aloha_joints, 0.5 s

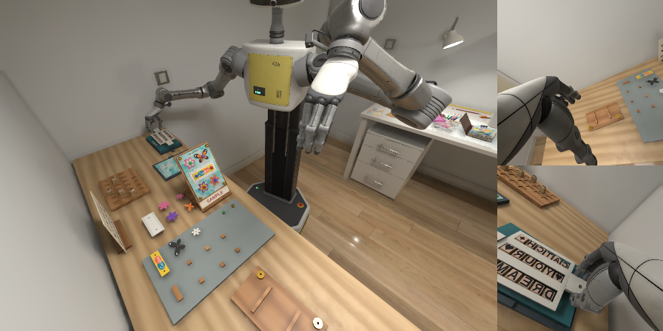R joints -30 44 36 105 58 -60 -5, 308 -731 60, 4 1 -100, 95 -30 3, 28, tips 15 29 134, 26 73 135, 7 74 135, -11 47 61. L joints 55 71 -15 121 73 -103 50, 593 355 474, 0 0 -100, -100 0 0, 104, tips 9 10 133, 25 -112 135, 7 -113 135, -11 -113 131. Torso joints 796. Base. Camera 1011 453 712, -65 -43 -63, -52 85 -4
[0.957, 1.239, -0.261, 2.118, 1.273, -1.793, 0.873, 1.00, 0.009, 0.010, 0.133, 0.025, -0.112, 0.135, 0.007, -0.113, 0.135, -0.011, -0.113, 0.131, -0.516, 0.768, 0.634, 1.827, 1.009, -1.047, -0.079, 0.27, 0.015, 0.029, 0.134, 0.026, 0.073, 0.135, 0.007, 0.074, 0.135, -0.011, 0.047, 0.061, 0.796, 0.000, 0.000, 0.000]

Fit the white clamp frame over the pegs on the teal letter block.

[0.957, 1.239, -0.261, 2.118, 1.273, -1.793, 0.873, 1.00, 0.009, 0.010, 0.133, 0.025, -0.112, 0.135, 0.007, -0.113, 0.135, -0.011, -0.113, 0.131, -0.512, 0.765, 0.629, 1.819, 1.008, -1.041, -0.085, 0.13, 0.014, 0.056, 0.125, 0.024, 0.059, 0.131, 0.006, 0.061, 0.130, -0.011, 0.046, 0.060, 0.796, 0.000, 0.000, 0.000]
